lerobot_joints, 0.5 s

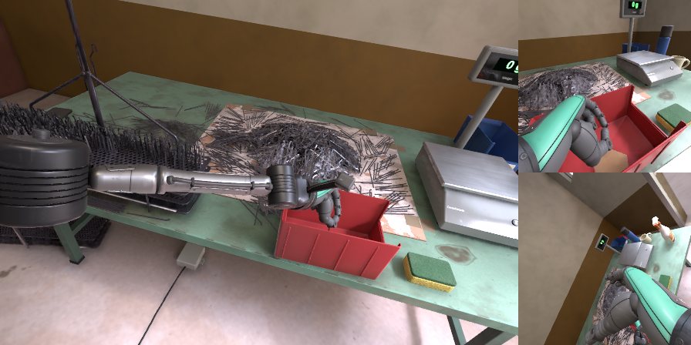R joints 22 62 47 144 68 -89 133, 401 -315 584, 81 59 -6, 54 -78 -31, 96, tips 15 -12 123, 21 106 124, 4 106 125, -13 107 122, -28 104 102. L joints 71 -8 -86 51 30 -31 87, 595 -245 95, 4 -57 -82, -99 9 -11, 0, tips 17 -36 106, 19 -52 108, 7 -44 69, -10 -41 61, -21 -40 55. Torso joints 227. Camera 120 -131 537, 79 13 -60, 24 -96 11
{"right_j1.pos": 21.9, "right_j2.pos": 62.1, "right_j3.pos": 46.8, "right_j4.pos": 143.8, "right_j5.pos": 68.0, "right_j6.pos": -89.3, "right_j7.pos": 133.5, "right_grip.pos": 100, "right_thumb_x.pos": 14.9, "right_thumb_y.pos": -12.0, "right_thumb_z.pos": 123.1, "right_index_x.pos": 21.1, "right_index_y.pos": 105.6, "right_index_z.pos": 124.2, "right_middle_x.pos": 3.9, "right_middle_y.pos": 106.3, "right_middle_z.pos": 125.3, "right_ring_x.pos": -12.6, "right_ring_y.pos": 106.7, "right_ring_z.pos": 121.6, "right_little_x.pos": -28.2, "right_little_y.pos": 104.3, "right_little_z.pos": 102.2, "left_j1.pos": 70.9, "left_j2.pos": -7.7, "left_j3.pos": -86.2, "left_j4.pos": 51.1, "left_j5.pos": 30.2, "left_j6.pos": -31.4, "left_j7.pos": 86.8, "left_grip.pos": 0, "left_thumb_x.pos": 17.1, "left_thumb_y.pos": -36.0, "left_thumb_z.pos": 106.2, "left_index_x.pos": 19.3, "left_index_y.pos": -51.5, "left_index_z.pos": 107.7, "left_middle_x.pos": 6.6, "left_middle_y.pos": -43.5, "left_middle_z.pos": 68.6, "left_ring_x.pos": -9.8, "left_ring_y.pos": -41.0, "left_ring_z.pos": 61.2, "left_little_x.pos": -21.4, "left_little_y.pos": -40.3, "left_little_z.pos": 55.2, "t1.pos": 227.1}

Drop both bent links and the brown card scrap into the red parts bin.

{"right_j1.pos": 21.9, "right_j2.pos": 62.1, "right_j3.pos": 46.8, "right_j4.pos": 143.8, "right_j5.pos": 68.0, "right_j6.pos": -89.4, "right_j7.pos": 133.5, "right_grip.pos": 100, "right_thumb_x.pos": 14.9, "right_thumb_y.pos": -12.0, "right_thumb_z.pos": 123.1, "right_index_x.pos": 21.1, "right_index_y.pos": 105.6, "right_index_z.pos": 124.2, "right_middle_x.pos": 3.9, "right_middle_y.pos": 106.3, "right_middle_z.pos": 125.3, "right_ring_x.pos": -12.6, "right_ring_y.pos": 106.7, "right_ring_z.pos": 121.6, "right_little_x.pos": -28.2, "right_little_y.pos": 104.3, "right_little_z.pos": 102.2, "left_j1.pos": 70.9, "left_j2.pos": -7.7, "left_j3.pos": -86.2, "left_j4.pos": 51.1, "left_j5.pos": 30.2, "left_j6.pos": -31.4, "left_j7.pos": 86.8, "left_grip.pos": 6, "left_thumb_x.pos": 17.0, "left_thumb_y.pos": -31.3, "left_thumb_z.pos": 106.3, "left_index_x.pos": 18.1, "left_index_y.pos": -62.0, "left_index_z.pos": 107.8, "left_middle_x.pos": 6.6, "left_middle_y.pos": -42.9, "left_middle_z.pos": 72.1, "left_ring_x.pos": -9.8, "left_ring_y.pos": -40.4, "left_ring_z.pos": 64.5, "left_little_x.pos": -21.4, "left_little_y.pos": -40.3, "left_little_z.pos": 57.7, "t1.pos": 227.1}
